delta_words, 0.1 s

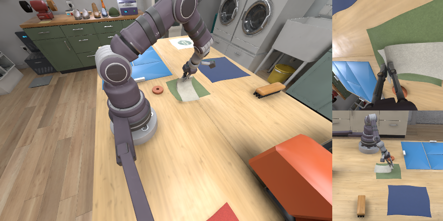R 94 332 493, -17 89 42, 32 45 -83, 4. Camera 382, 0 77 64, 100 0 0

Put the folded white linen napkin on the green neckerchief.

R left 3 down 14 away 8 tipaway 3 tipleft 1 open 40
